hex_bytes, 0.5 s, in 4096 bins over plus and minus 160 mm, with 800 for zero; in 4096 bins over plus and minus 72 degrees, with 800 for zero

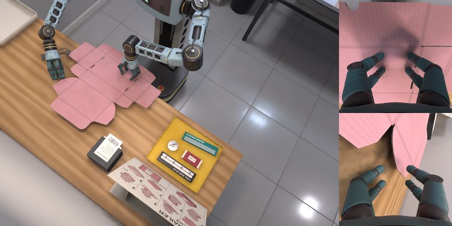R -462 1167 666, 23 53 -82, 14 -85 -51, 45, tips 19 -30 132, 19 30 131, -19 30 131, -19 -30 131. L -103 1199 725, -10 98 -14, 82 0 -57, 46, tips 19 31 131, 19 -31 131, -19 -31 130, -19 30 131. Base. Camera 1215, 9 92 38, 99 -10 0

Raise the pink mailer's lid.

98893AA118077FD7C99988008008008008008008008008008008008007CD80C7617FD82E80097E8017F47FE80080080080080480D800800800800800800
